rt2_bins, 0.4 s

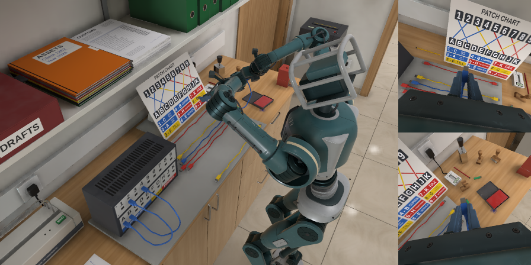R 470 -267 240, 51 -38 -77, -60 -80 0, 14. L 548 -10 244, 74 7 -67, 10 -99 0, 14. Base. Camera -133 1056 1150, 42 -62 -66, -83 -55 0

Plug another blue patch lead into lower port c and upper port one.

0 110 125 132 123 123 167 255 115 92 133 131 122 66 255 128 128 128
